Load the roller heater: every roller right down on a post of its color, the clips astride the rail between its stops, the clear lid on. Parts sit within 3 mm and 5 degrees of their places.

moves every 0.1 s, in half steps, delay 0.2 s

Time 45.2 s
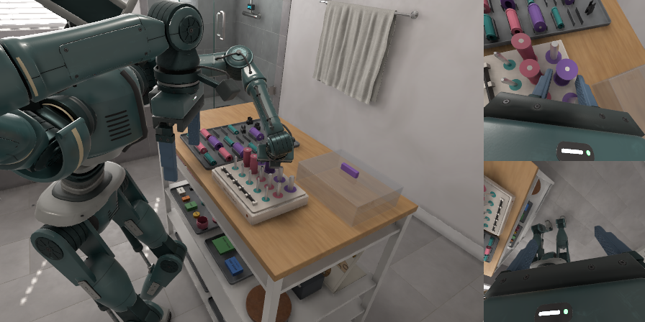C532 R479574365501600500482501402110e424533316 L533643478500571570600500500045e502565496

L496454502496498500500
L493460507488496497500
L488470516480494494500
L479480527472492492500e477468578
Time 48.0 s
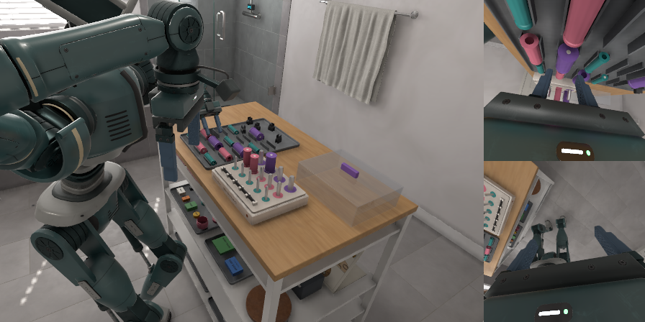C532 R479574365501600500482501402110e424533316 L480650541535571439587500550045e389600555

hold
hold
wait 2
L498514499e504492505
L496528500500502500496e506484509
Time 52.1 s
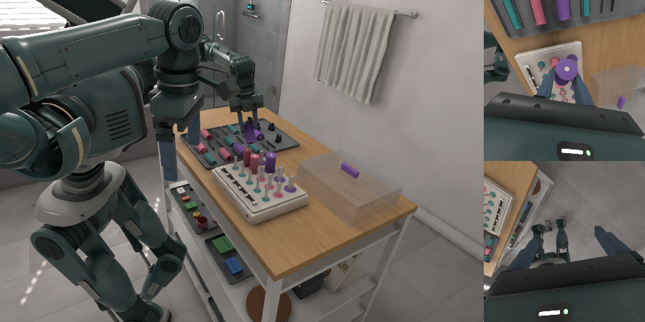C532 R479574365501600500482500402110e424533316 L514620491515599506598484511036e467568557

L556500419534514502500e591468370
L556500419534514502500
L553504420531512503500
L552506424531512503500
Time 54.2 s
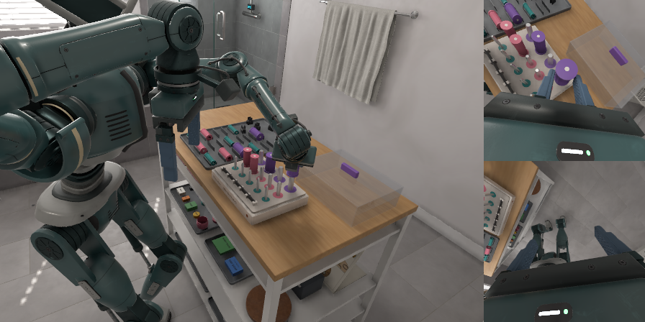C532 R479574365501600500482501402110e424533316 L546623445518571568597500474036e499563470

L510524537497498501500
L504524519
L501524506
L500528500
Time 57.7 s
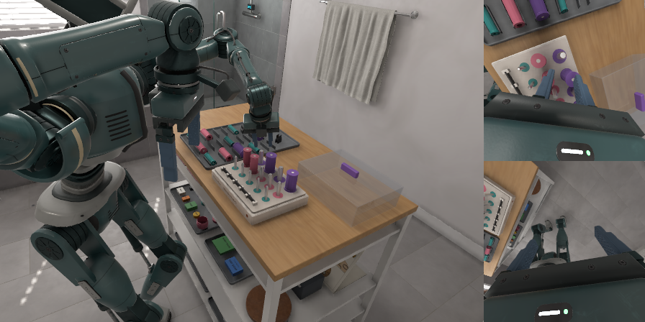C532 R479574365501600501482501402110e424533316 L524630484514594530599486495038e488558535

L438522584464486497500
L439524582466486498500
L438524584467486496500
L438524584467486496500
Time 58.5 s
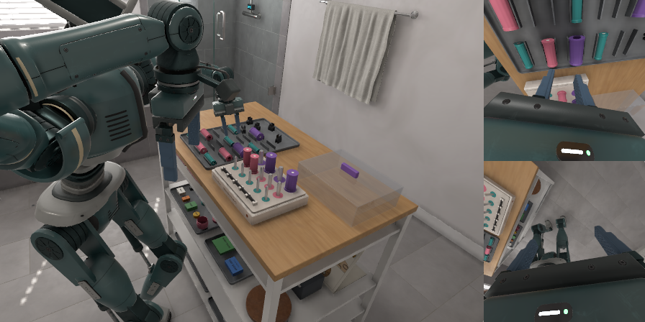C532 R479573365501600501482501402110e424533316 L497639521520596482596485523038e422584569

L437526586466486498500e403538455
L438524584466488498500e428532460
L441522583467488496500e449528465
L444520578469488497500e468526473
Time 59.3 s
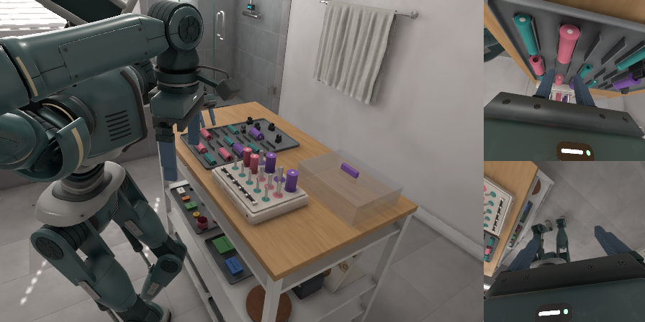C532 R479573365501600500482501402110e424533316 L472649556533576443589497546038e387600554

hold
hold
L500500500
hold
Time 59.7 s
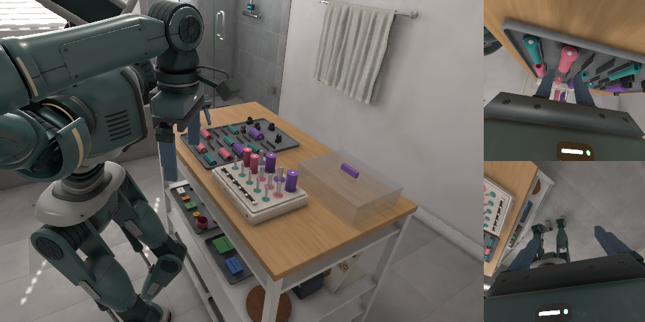C532 R479573365501600500482501402110e424533316 L468651562536570438587499550038e387602554

hold
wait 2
L502514501
L502528501499500502495
L500532500
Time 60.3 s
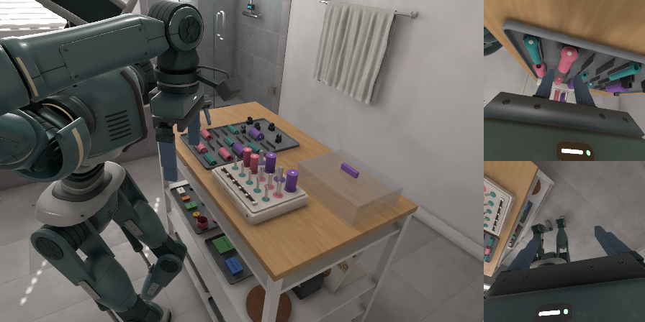C532 R479573365501600500482501402110e424533316 L468651562535571439587499549038e387602554

L500528500
L500520500
L500514500
L500508500
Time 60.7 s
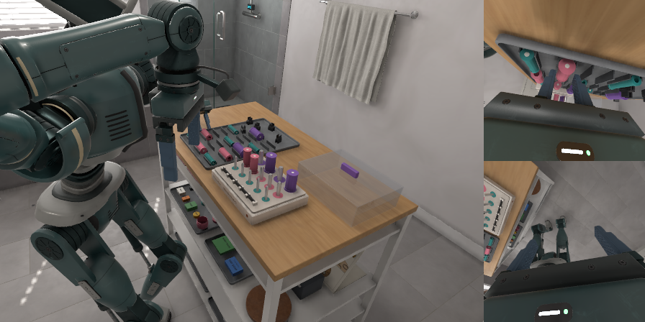C532 R479573365501600500482501402110e424533316 L468658562535571438587500550033e388603554

hold
hold
L500504500500500500467
hold
hold
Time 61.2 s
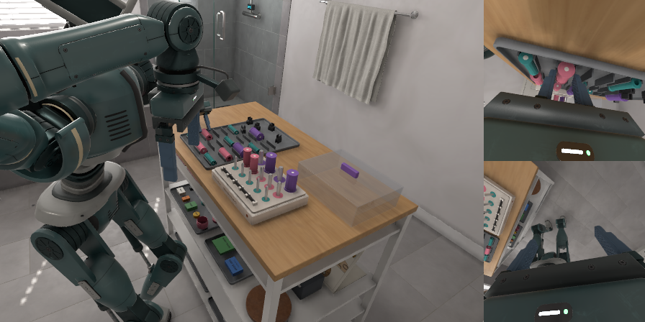C532 R479574365501600500482501402110e424533316 L468659562535570438587500550031e389604554

hold
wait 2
L500492500
L500480500
L501460498502500501500e493490500
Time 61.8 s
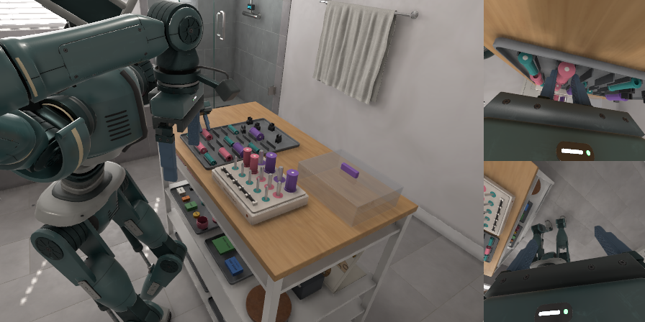C532 R479574365501600500482501402110e424533316 L468659562535570438587500549028e389604554

L500450496
L505448489506504499500
L511450479511508497500
L519452467518510497500
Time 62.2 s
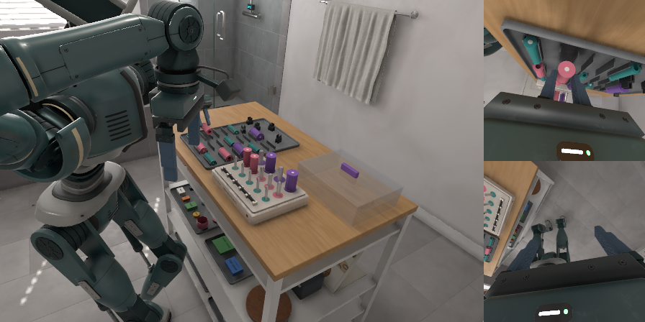C532 R479573365501600500482501402110e424533316 L468650561535572439587500549028e387602554

L523456456523514498500
L531458444527518495500e503486507
L535462432529518495500e512490510
L541462424529518495500
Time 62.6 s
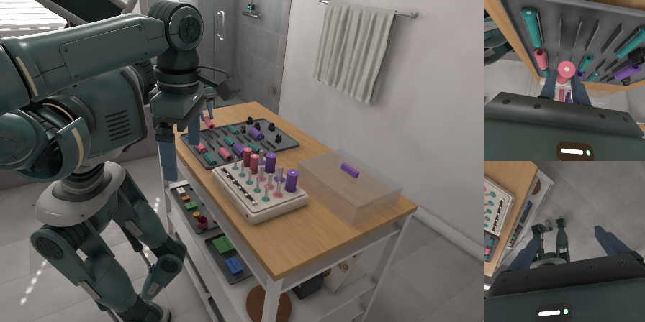C532 R479573365501600500482500402110e424533316 L472640553531579448591492540028e385596555

L543464416529520495500
L546466411531520496500e558472536
L546470411531518496500e577474539
L545472413529518495500e593470540
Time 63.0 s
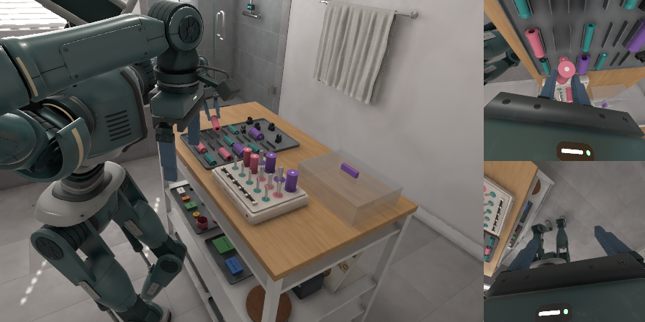C532 R479573365501600500482500402110e424533316 L481632536527589463595481523028e390592559

L545472413529520495500e616462537
L545474413531520496500e643456528
L547478414531518496500
L547480414529518495500
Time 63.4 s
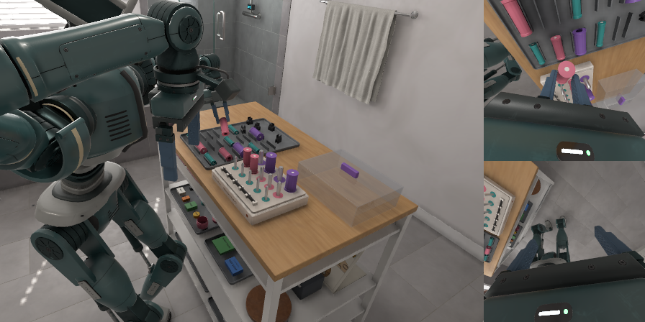C532 R479573365501600500482500402110e424533316 L491626517525595481597475504028e411585567

L546482411529520495500
L546484408530520493500
L547488409531520496500e665444422
L546492411531520496500e648446404
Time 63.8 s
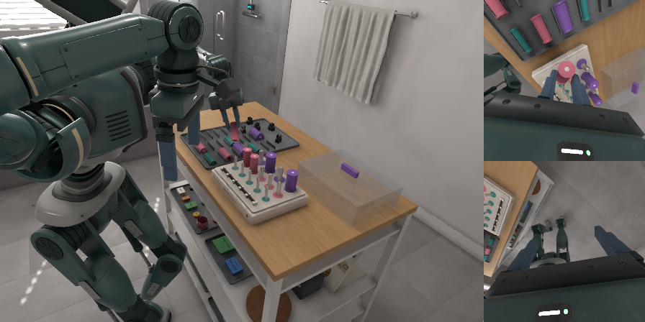C532 R479573365501600500482500402110e424533317 L501622498527596500595473484028e447574566

L546494411531520496500e630452388
L545498410529520495500e610464378
L545500410529520495500e591474373
L545502410532520494500e576478368
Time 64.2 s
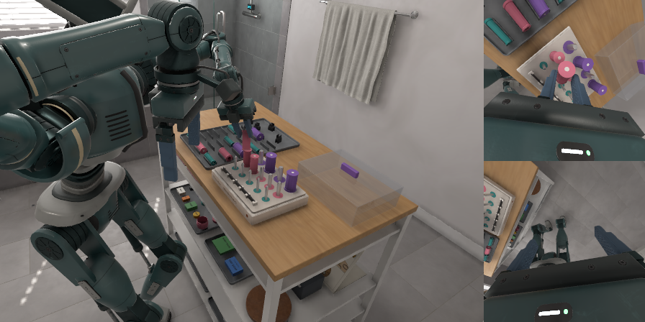C532 R479574365501600500482500402110e424533316 L511621478531593518591477465028e480563546

L545504410531520496500e559486365
L544504412529520495500e543492371
L542504418529520495500e530500377
L536506428529520495500e517502386
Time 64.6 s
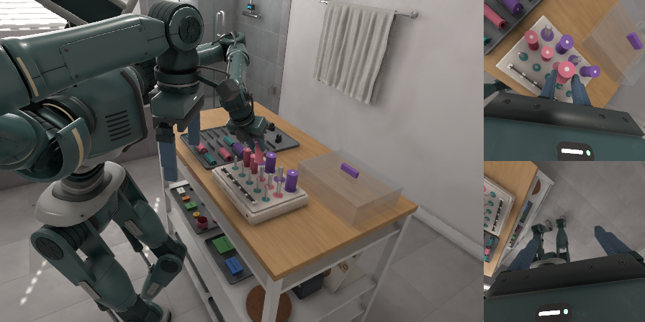C532 R479574365501600500482500402110e424533317 L521621459537586534584484448028e497558517

L529506438529518495500e508502401
L526506450527516495500e502504418
L522504462520514498500
L513504475513510499500
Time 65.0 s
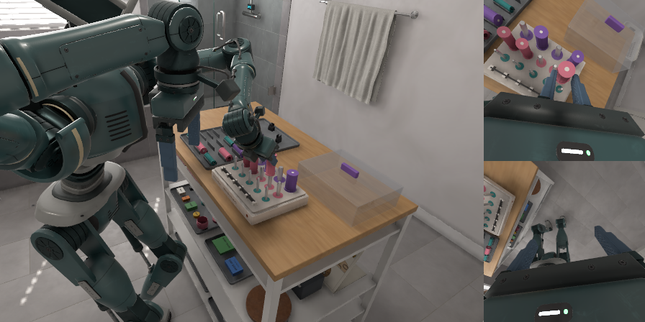C532 R479574365501600500482500402110e424533317 L528623444546576547575495434028e501558492

L507504485507506497500
L503502492503502499500
hold
L500500500500500500500
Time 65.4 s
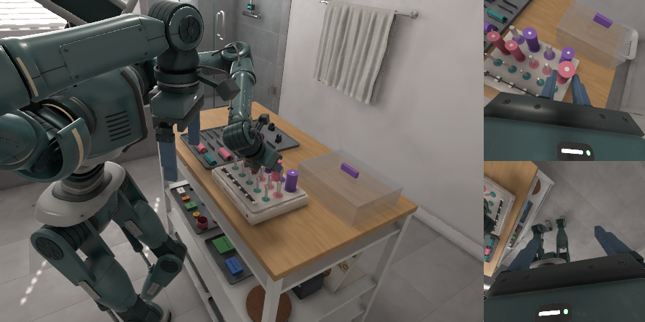C532 R479573365501600500482500402110e424533317 L531624439550571550571500429028e501559483

hold
hold
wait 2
L514510518
L528518534
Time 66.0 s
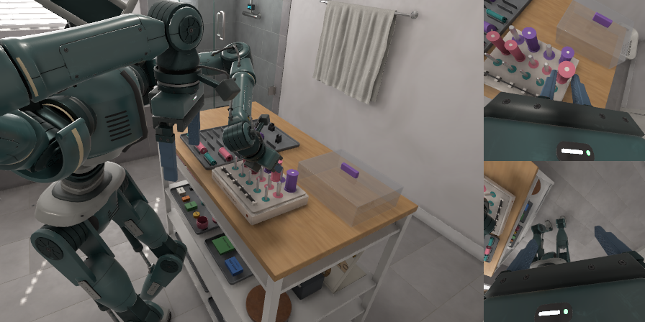C532 R479573365501600500482501402110e424533316 L531624439550571550571500429028e501559482

L524524529
L513524513
L505524503500500500500
L502528501
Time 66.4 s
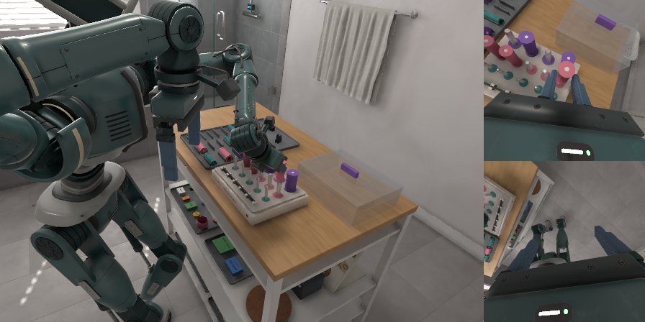C532 R479573365501600500482501402110e424533316 L535628444550571550571500429028e502562486

L498538499e502516489
L498546499
L500548500
L500542500
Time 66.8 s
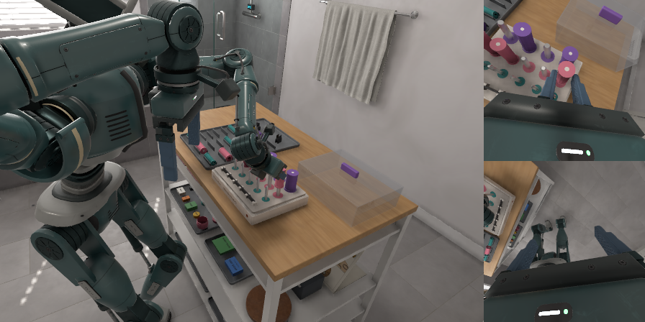C532 R479573365501600500482500402110e424533316 L535635444550571550571500430028e502564485

L500528500
L500516500
L500508500
hold
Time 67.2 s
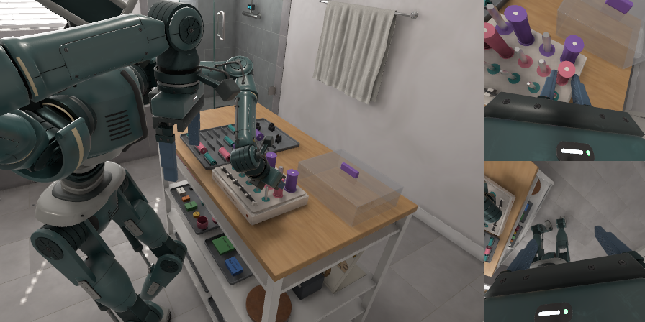C532 R479574365501600500482501402110e424533316 L536642444550571550571500430028e503570484

hold
L499504502499500502510
L499504502499500502509
L500502500
hold
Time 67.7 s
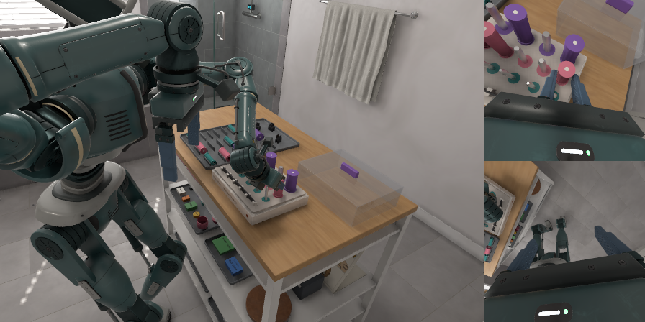C532 R479574365501600500482501402110e424533316 L535643444550571550571500430030e503570483

hold
hold
L500486500
L500472500
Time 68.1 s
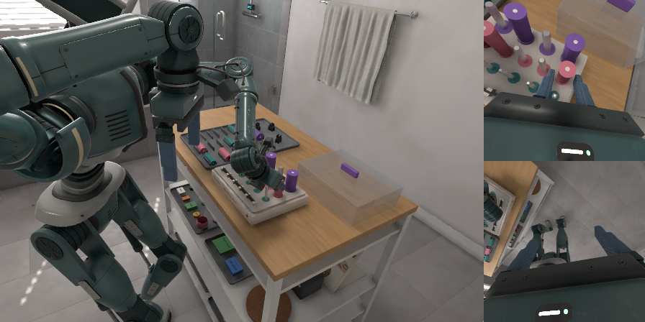C532 R479573365501600500482501402110e424533316 L535643444549571550571500430037e503570483

L499460502
L500454504497498501500e498468515
L501456510487492501500e498468529
L498466515480488502493
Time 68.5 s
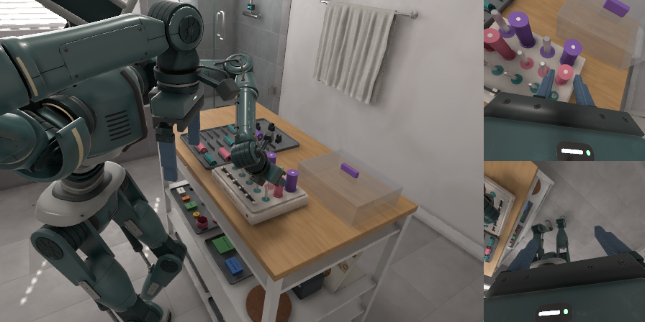C532 R479573365501600500482501402110e424533316 L535638444549571550571500430037e502568485

L495476527473484505500
L494480536469480504500
L495488546466478505500
L492494554466480505500
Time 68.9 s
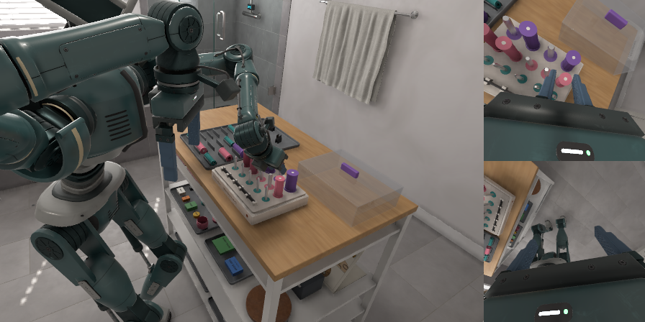C532 R479573365501600500482501402110e424533316 L535630448544578544576492436030e502562494

L488498564466480505500
L489502571468480506500e464508610
L488508580468480506500e452512614
L486512586466478505500e439516615
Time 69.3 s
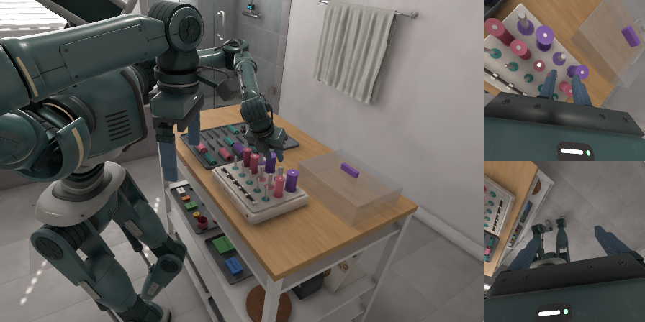C532 R479574365501600501482501402110e424533316 L533628459536589529586481452030e498563515

L485516588466478505500e428520611
L484518589466480505500
L486520590466480505500
L487524589468480506500
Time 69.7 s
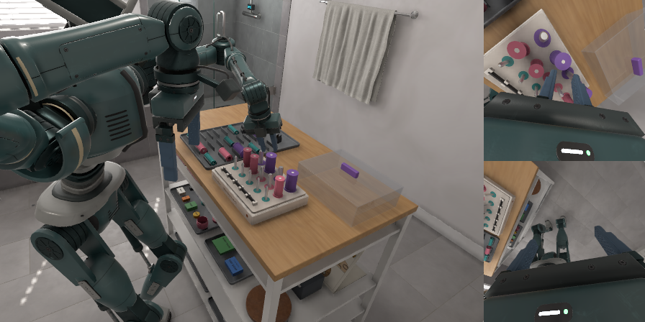C532 R479574365501600500482501402110e424533316 L530630477530595510593474472030e486566540

L485526588468480506500
L484528589468480506500
L486528590466478505500
L486530590466478505500
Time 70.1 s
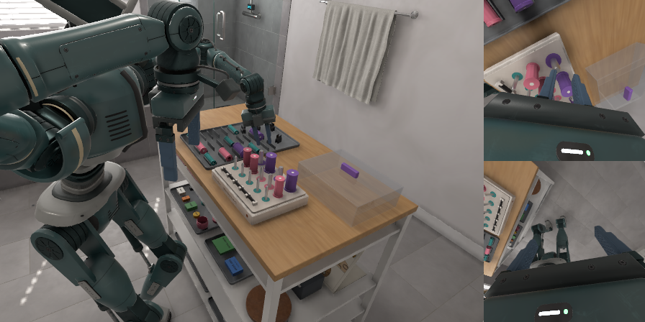C532 R479573365501600501482501402110e424533316 L527635496526596490596473493030e465573558

L485530585467480503500
L487530581468480506500
L486530574468480506500
L488530564466480505500
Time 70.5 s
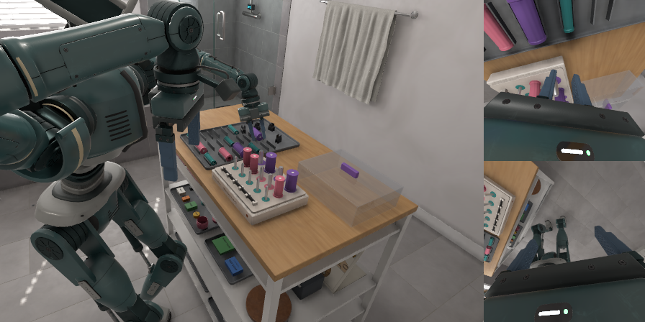C532 R479573365501600501482501402110e424533316 L524641515526592471596477515030e445576567

L489528555466480505500
L491526549466480505500
L494522536468480506500
L496520528469482504500
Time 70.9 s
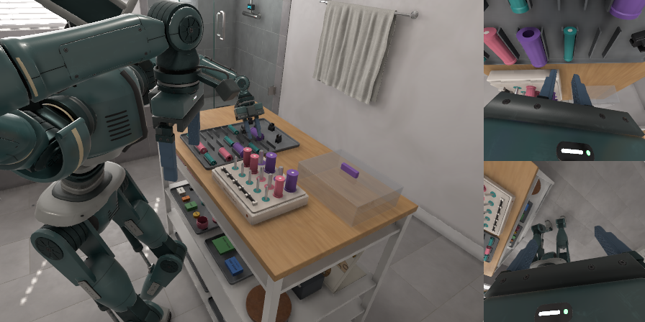C532 R479573365501600500482501402110e424533316 L522647530529583453593487534030e436577569

L498514518477486502500
L498510511487490501500
L498506503493496500500
L500502500
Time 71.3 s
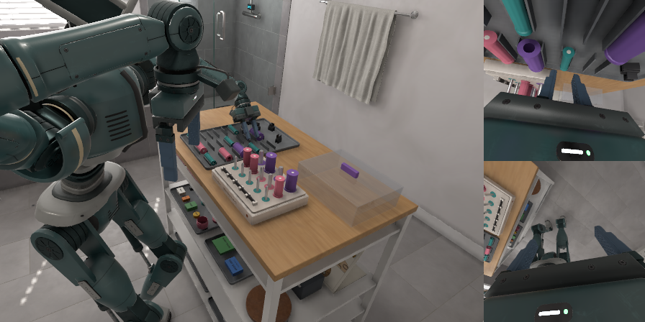C532 R479573365501600500482501402110e424533316 L521651537534573440588498548030e436577569

hold
hold
hold
L500500500
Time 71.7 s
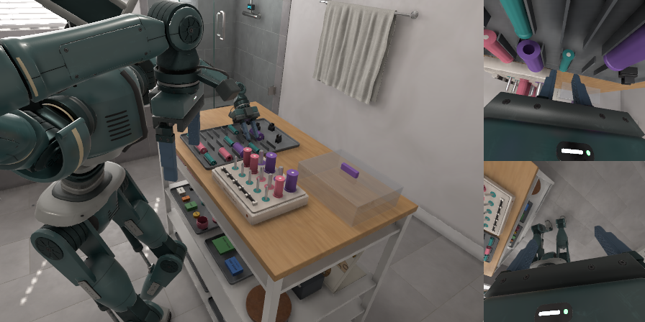C532 R479573365501600500482501402110e424533316 L521652538535571438587500549030e436577569

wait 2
L499514497500498500500
L500526496500498500495
L500530496
L501528498
L498522499
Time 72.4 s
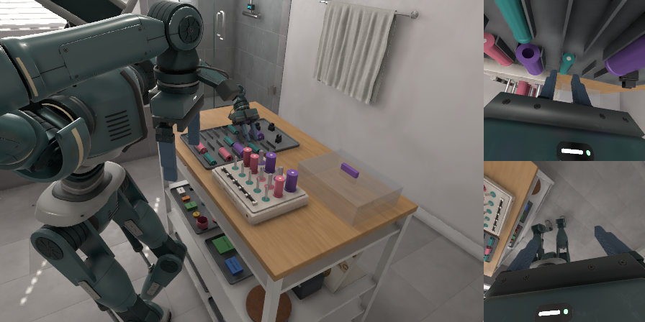C532 R479573365501600500482501402110e424533316 L521656537535571439587500550025e438577568

L500514500
L500508500
L500504500
hold
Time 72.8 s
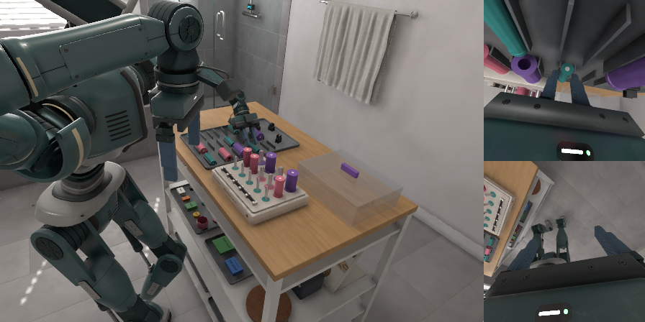C532 R479573365501600500482501402110e424533316 L521660537536571439587500550025e440578568

hold
L500504500502500501475
hold
hold
hold
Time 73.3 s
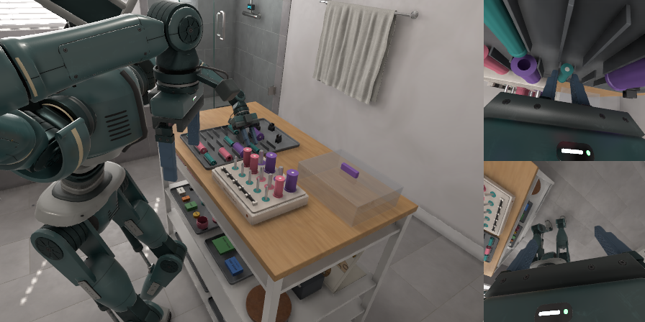C532 R479574365501600500482501402110e424533316 L521660537536571439587500550022e440578568

hold
hold
L500492500
L500478500
L501460498
